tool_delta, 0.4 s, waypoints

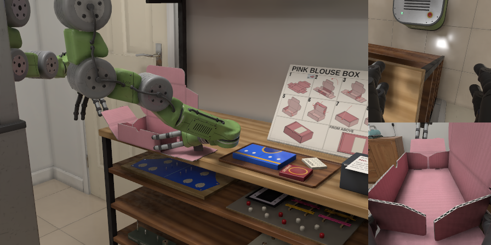R -52 451 1388, -72 24 65, 67 0 75, 126, tips 18 -81 139, 18 80 140, -18 80 141, -18 -82 140. L -389 430 1625, 9 95 -30, -80 25 54, 126, tips 18 74 147, 18 -74 147, -18 -74 147, -18 74 147. Base. Camera 1266, 0 28 96, 100 1 0

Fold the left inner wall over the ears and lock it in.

R498500500500499500500t500512504i500478508m500473508r500535509 L511460500510500501500t501500500i500501500m500500500r500500500 B500500500
